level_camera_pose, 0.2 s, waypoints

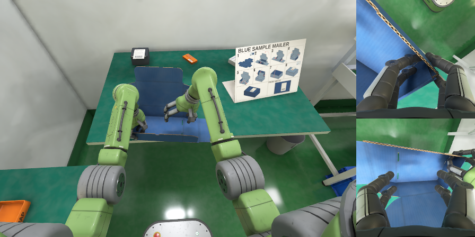R -1 589 450, -35 93 10, -93 -33 -16, 90, tips 19 -53 147, 18 53 147, -18 52 146, -18 -53 146. L -191 681 429, 0 100 0, -73 0 -68, 3, tips 19 27 145, 18 8 138, -18 -4 145, -18 24 145. Base. Camera 727, 0 80 60, 100 0 0
R500647363465593510407467484090t500500500i500500500m500500500r500500500 L452670357500600500427500432003t500500500i500500500m500500500r500500500 B500500500

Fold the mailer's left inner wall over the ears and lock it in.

R482654370465593509407467486089r500501500 L462670350500600500436500423000t499488497i501514490m501523487r501475491
